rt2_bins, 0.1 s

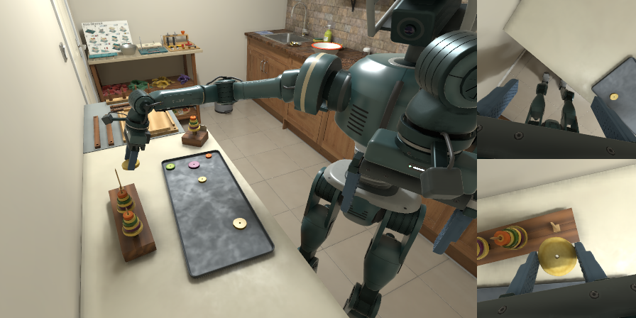R 443 -657 170, 33 -16 -93, -44 -90 0, 54. L 474 81 404, 0 0 -100, 0 -100 0, 110. Base. Camera 807 68 690, -65 -49 -57, -60 80 0

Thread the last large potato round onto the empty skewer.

0 137 122 132 128 128 128 134 128 128 128 128 128 128 0 128 128 128
